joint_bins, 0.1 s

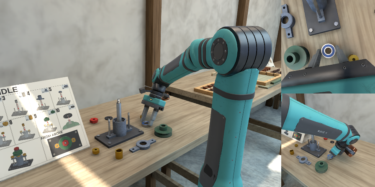R joints 17 -8 123 25 78 57, 505 -41 22, -7 45 -89, 99 14 0, 46. Base. Camera -325 541 489, 80 -52 -31, -55 -84 0

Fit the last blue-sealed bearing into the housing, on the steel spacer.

127 126 123 128 134 132 84 128 128 128
